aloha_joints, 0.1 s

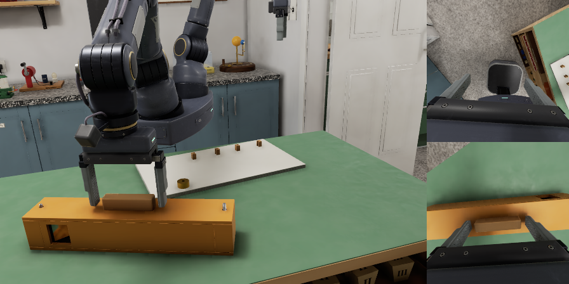R joints 53 35 -26 64 9 64 6, 255 -714 87, 0 0 -100, -99 -16 0, 110. L joints -27 18 -3 89 -18 82 27, 428 124 292, 0 0 -100, 0 -100 0, 110. Torso joints 471. Base. Camera 560 -1198 379, -27 90 -34, 96 27 -5
[-0.465, 0.311, -0.053, 1.555, -0.306, 1.427, 0.479, 1.00, 0.923, 0.617, -0.449, 1.118, 0.163, 1.121, 0.109, 1.00, 0.471, 0.000, 0.000, 0.000]

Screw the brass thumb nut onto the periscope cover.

[-0.464, 0.310, -0.054, 1.556, -0.306, 1.427, 0.479, 1.00, 0.907, 0.568, -0.441, 1.119, 0.132, 1.167, 0.044, 1.00, 0.471, 0.000, 0.000, 0.001]
